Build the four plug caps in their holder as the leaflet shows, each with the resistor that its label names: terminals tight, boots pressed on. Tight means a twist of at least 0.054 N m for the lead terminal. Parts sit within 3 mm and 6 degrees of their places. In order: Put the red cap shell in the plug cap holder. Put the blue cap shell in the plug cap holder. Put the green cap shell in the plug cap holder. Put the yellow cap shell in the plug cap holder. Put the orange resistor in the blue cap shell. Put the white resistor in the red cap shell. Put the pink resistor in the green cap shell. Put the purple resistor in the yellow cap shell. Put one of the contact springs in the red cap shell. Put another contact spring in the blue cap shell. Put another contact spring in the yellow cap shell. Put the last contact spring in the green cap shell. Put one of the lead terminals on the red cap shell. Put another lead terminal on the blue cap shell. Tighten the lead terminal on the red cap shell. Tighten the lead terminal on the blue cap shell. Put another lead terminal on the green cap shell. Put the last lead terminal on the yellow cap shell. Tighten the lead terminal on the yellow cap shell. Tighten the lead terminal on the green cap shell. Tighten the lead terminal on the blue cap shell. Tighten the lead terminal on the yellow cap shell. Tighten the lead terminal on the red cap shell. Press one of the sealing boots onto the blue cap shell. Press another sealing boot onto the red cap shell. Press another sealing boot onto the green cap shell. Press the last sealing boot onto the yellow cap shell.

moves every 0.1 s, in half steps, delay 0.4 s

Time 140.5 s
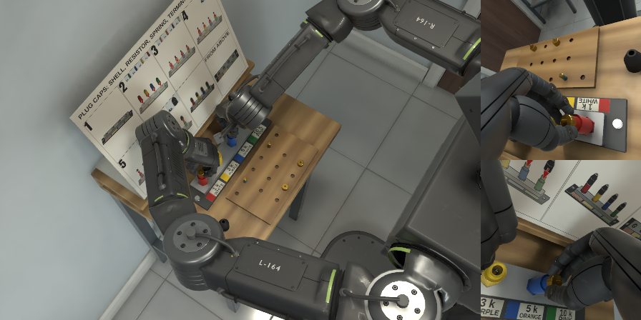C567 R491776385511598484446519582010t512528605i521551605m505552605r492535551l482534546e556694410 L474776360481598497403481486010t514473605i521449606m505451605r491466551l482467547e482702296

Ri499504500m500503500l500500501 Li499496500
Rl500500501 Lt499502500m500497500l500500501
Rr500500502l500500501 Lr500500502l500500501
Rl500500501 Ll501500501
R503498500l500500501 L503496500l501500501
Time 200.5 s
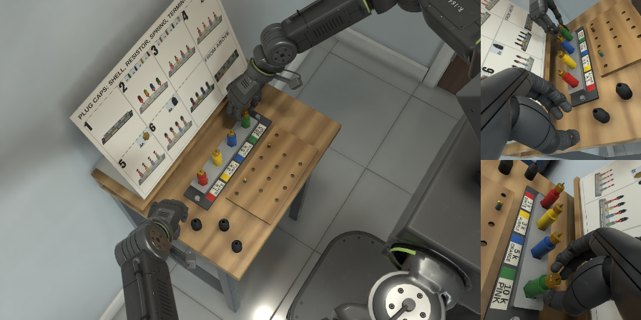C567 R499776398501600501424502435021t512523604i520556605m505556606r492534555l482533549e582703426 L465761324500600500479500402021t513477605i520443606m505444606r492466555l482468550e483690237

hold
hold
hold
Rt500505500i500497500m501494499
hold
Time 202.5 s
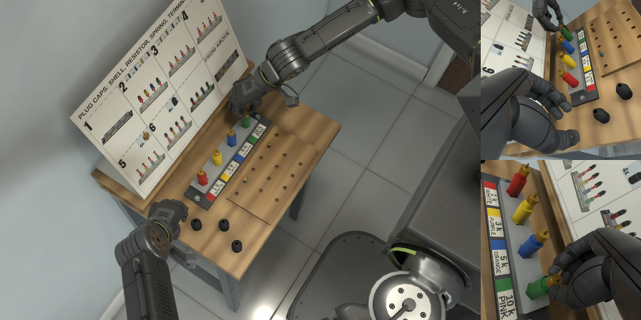C567 R500776397502600500400502498005t507531603i520550604m505549605r492533551l482533546e588708427 L465761324500600500479500402021t513477605i520443606m505444606r492466555l482468550e483690237

R503500500500450500500i498488496m500500501
Rt507511496i498488496m500498499r500501499l500501499
hold
hold
Rr500501499
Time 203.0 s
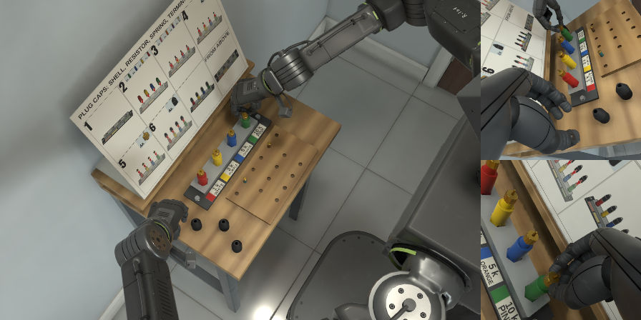C567 R499776397500600500400500500002t511533603i520552606m505543603r492534549l482535544e588709427 L465761324500600500479500402021t513477605i520443606m505444606r492466555l482468550e483690237

hold
Rt503507498i499493498
Rt501501500i500499500r500499500
Rt500499500i500501500m500501500r500499501
Rt500499500i500501500m500502500
Rt500498500i500502500m500503501
Rt500497500i500502500m500504501
Rt501494500i500505499m500509501r500500502l500499502
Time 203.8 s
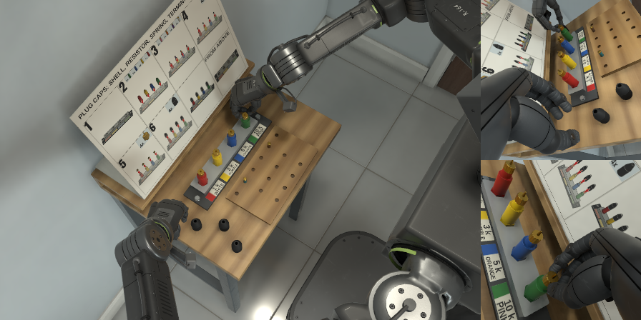C567 R499776397500600500400500495005t512531604i520554606m505542602r492534548l482535543e589708427 L465761324500600500479500402021t513477605i520443606m505444606r492466555l482468550e483690237

Rt501494500i500502499m500509502l500499503
Ri500500499m501508502r500499505l500498505
Rt500497501i500498500m501505502l500499503
R503498500500486500500r500500504l500500502
R503500500501456499500r500500502l500500501
R503500500501426499500m500501500r500500502l501499502
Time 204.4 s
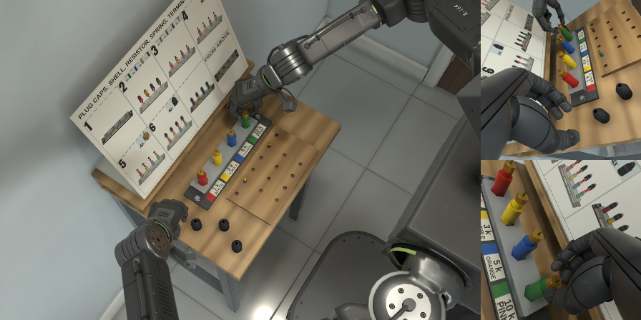C567 R499776397500600500400500495018t512524604i520557605m505553604r492534551l482534546e589708427 L465761324500600500479500402021t513477605i520443606m505444606r492466555l482468550e483690237

R500498503500408500500
R499496504499402501500
R497494500497410503500l500500501
R500494497497440503500
R501496496497470503500
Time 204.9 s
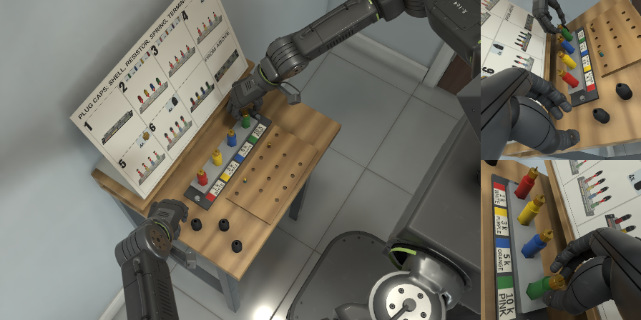C567 R500777397502600501408502462020t512523605i520556605m505556605r492533555l482533549e586704427 L465761324500600500479500402021t513477605i520443606m505444606r492466555l482468550e483690237

hold
hold
hold
Rt500503500i500499500m500499500
Rt500506500i500496500m500495500
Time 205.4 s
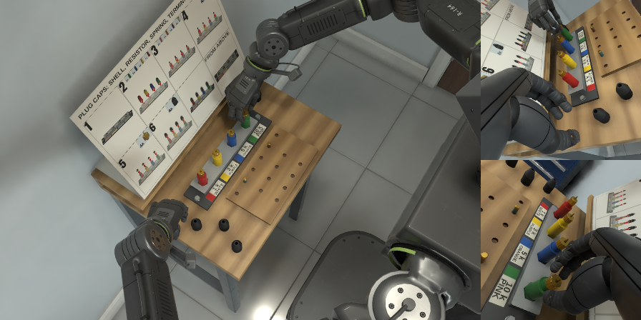C567 R499776397500600500430500428021t512523605i520556605m505556605r492533556l482533550e583706425 L465761324500600500479500402021t513477605i520443606m505444606r492466555l482468550e483690237

Rt500506500i500495500
Rt500506500i500495500m500495500
Ri500495500m500495500
Rt501503499i500499500m500499500
Rt501510496i499497498m500497498r500500499l500500499
Rt502516494i498495498m499495497r500500497l500500498
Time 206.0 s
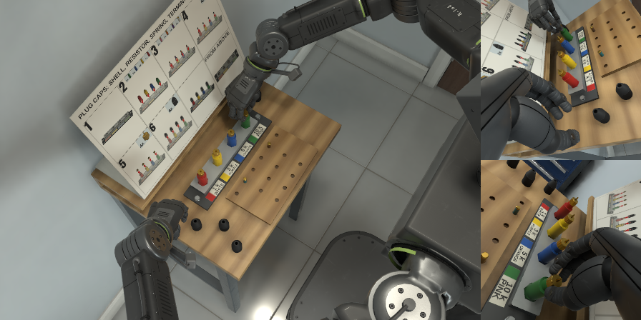C567 R499776397500600500430500428011t512528605i520551605m505552605r492533556l482533550e583706425 L465761324500600500479500402021t513477605i520443606m505444606r492466555l482468550e483690237

Rt502517493i498493497m499493496l501500498
R503498500501528501500t501515494i499492497m499492496l501500498e506480509
R503498500503562500500t501514495r500500498l501500498
R504496499500588500500t501512496i499493498m500493497r500500498l500500498e518472516
R504496496499596501500t502514495r500500498l500500498
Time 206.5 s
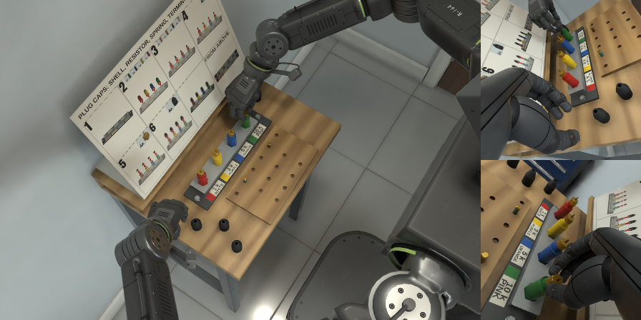C567 R499776397500600500430500428007t513531604i520551605m505551605r492533553l482533548e583706425 L465761324500600500479500402021t513477605i520443606m505444606r492466555l482468550e483690237

R504496496497602503500t504515495m500492497r500500498l500500498
R500496497500608503500r500500498
R500496500500594506500r499500498l500501498
R499494501500562506500t508513495m500491496r499501498
R500496503501514504500t510514495m500490495
